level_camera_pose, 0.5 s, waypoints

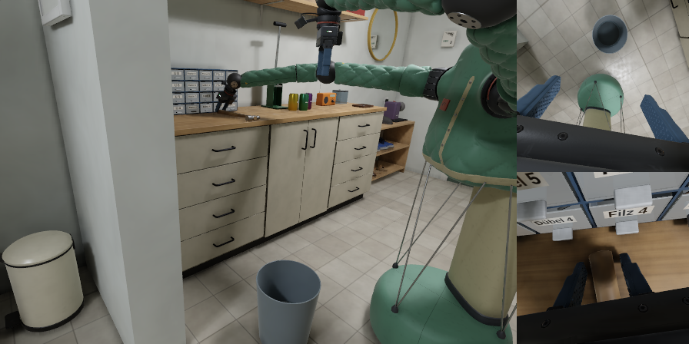R -217 246 1789, -43 82 38, 67 0 75, 46. L 200 3 967, 0 100 0, 8 0 100, 110. Camera 1132, 1 33 94, 100 -4 0
R446561697457582538567500575046 L550501492500600500508500600110

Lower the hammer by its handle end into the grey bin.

R453565708466584542578500562046 L550501491500600500508500600110
